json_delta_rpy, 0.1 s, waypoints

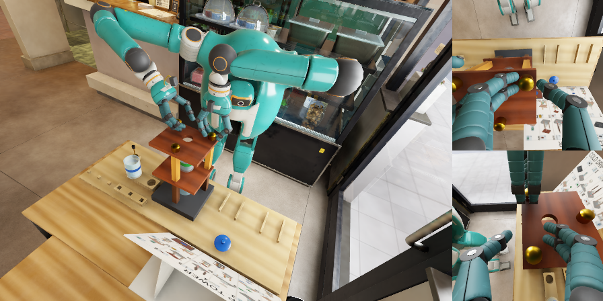R 374 -123 334, 16 76 -64, 98 -19 1, 50, tips 0 -34 146, 12 34 146, -12 33 147. L 400 -19 335, 0 1 -100, 26 96 1, 28, tips 0 23 146, 12 -22 146, -12 -22 146. Base. Camera 923 95 751, -74 -9 -67, -25 96 15

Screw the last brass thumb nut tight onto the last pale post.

{"right": {"position": {"x": -0.2, "y": 0.3, "z": -2.4}, "rotation": {"roll": -0.6, "pitch": 0.7, "yaw": 0.0}, "grip": 0.39, "thumb": {"thumb_x": 0.0, "thumb_y": 0.0, "thumb_z": 0.1}, "index": {"index_x": 0.0, "index_y": -0.2, "index_z": 0.0}, "middle": {"middle_x": 0.0, "middle_y": -0.9, "middle_z": 0.2}}, "left": {"position": {"x": 0.0, "y": 0.2, "z": 0.1}, "rotation": {"roll": -0.1, "pitch": 0.0, "yaw": -0.2}, "thumb": {"thumb_x": 0.0, "thumb_y": 0.1, "thumb_z": 0.0}, "index": {"index_x": 0.0, "index_y": -0.6, "index_z": 0.9}, "middle": {"middle_x": 0.0, "middle_y": 0.2, "middle_z": 0.0}}, "base": {"forward": 0.6, "left": 0.6, "turn_left": 0.0}}
